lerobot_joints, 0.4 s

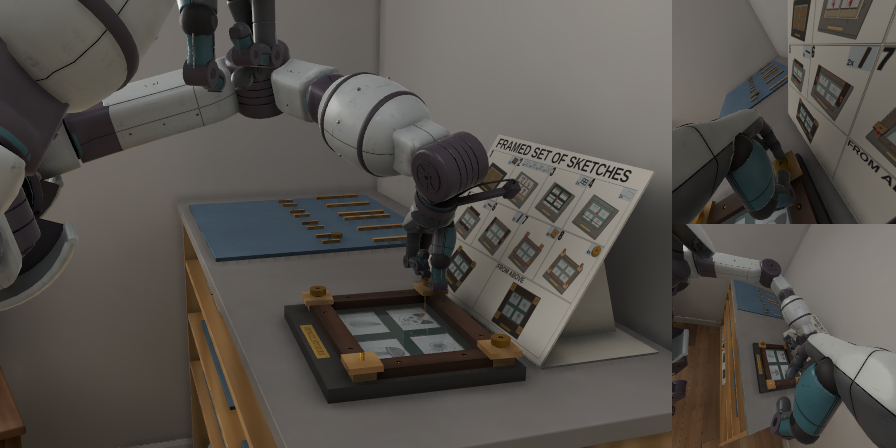R joints 141 98 -45 120 132 -103 -4, 342 -444 384, 0 0 -100, 71 71 0, 16, tips 24 32 133, 26 84 135, 8 55 93. L joints 143 -1 -110 79 96 -109 155, 747 -120 42, 0 2 -100, -16 -99 -2, 7, tips 24 -38 132, 26 -77 134, 9 -54 89. Torso joints 282. Base. Camera 167 -1109 427, 38 89 -24, 92 -39 0
{"right_j1.pos": 141.2, "right_j2.pos": 98.0, "right_j3.pos": -45.2, "right_j4.pos": 119.9, "right_j5.pos": 132.0, "right_j6.pos": -103.2, "right_j7.pos": -3.6, "right_grip.pos": 14, "right_thumb_x.pos": 24.1, "right_thumb_y.pos": 32.4, "right_thumb_z.pos": 132.8, "right_index_x.pos": 25.6, "right_index_y.pos": 83.5, "right_index_z.pos": 134.7, "right_middle_x.pos": 8.5, "right_middle_y.pos": 54.6, "right_middle_z.pos": 92.8, "left_j1.pos": 143.3, "left_j2.pos": -1.3, "left_j3.pos": -110.1, "left_j4.pos": 78.9, "left_j5.pos": 95.8, "left_j6.pos": -109.2, "left_j7.pos": 154.7, "left_grip.pos": 6, "left_thumb_x.pos": 24.1, "left_thumb_y.pos": -37.7, "left_thumb_z.pos": 132.1, "left_index_x.pos": 26.5, "left_index_y.pos": -77.4, "left_index_z.pos": 134.4, "left_middle_x.pos": 9.0, "left_middle_y.pos": -53.5, "left_middle_z.pos": 89.1, "t1.pos": 282.0, "forward.pos": 0.0, "left.pos": 0.0, "turn_left.pos": 0.0}

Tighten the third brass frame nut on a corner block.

{"right_j1.pos": 141.2, "right_j2.pos": 97.8, "right_j3.pos": -45.1, "right_j4.pos": 119.8, "right_j5.pos": 131.9, "right_j6.pos": -103.2, "right_j7.pos": -3.5, "right_grip.pos": 14, "right_thumb_x.pos": 24.1, "right_thumb_y.pos": 32.2, "right_thumb_z.pos": 132.8, "right_index_x.pos": 25.6, "right_index_y.pos": 83.6, "right_index_z.pos": 134.6, "right_middle_x.pos": 8.5, "right_middle_y.pos": 54.6, "right_middle_z.pos": 92.8, "left_j1.pos": 145.4, "left_j2.pos": 1.6, "left_j3.pos": -110.8, "left_j4.pos": 86.8, "left_j5.pos": 88.0, "left_j6.pos": -102.4, "left_j7.pos": 142.0, "left_grip.pos": 0, "left_thumb_x.pos": 25.1, "left_thumb_y.pos": -44.3, "left_thumb_z.pos": 130.3, "left_index_x.pos": 27.5, "left_index_y.pos": -69.7, "left_index_z.pos": 132.6, "left_middle_x.pos": 9.0, "left_middle_y.pos": -53.8, "left_middle_z.pos": 82.5, "t1.pos": 281.7, "forward.pos": 0.0, "left.pos": -0.1, "turn_left.pos": 0.0}
